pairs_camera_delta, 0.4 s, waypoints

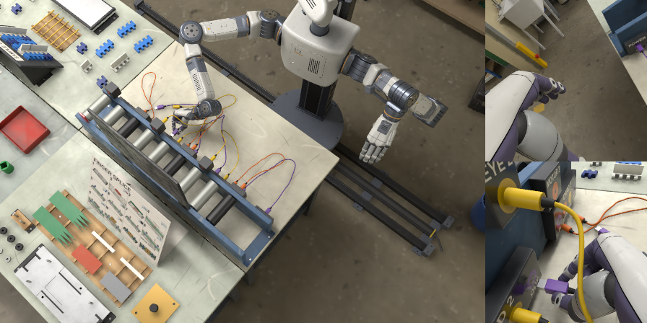R -292 -140 2041, -39 72 58, -73 -62 28, 5, tips 15 32 124, 16 57 126, 7 45 62, -10 43 56, -22 41 51. L 440 -59 1590, 3 38 93, 52 -80 31, 96, tips 15 12 123, 21 -106 124, 4 -106 125, -13 -107 122, -28 -104 102. Base. Camera 1880, -3 -38 -93

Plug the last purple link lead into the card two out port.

R: position x=-2 y=+0 z=-1 rotation rx=+0.0 ry=+0.1 rz=+0.4 grip=-5 thumb thumb_x=+1 thumb_y=+11 thumb_z=-3 index index_x=+2 index_y=-11 index_z=-4 middle middle_x=+0 middle_y=+0 middle_z=+0 ring ring_x=+0 ring_y=+0 ring_z=+0 little little_x=+0 little_y=+0 little_z=+0 | L: position x=+0 y=+0 z=+0 | base forward=+0 left=+0 turn_left=+0.0
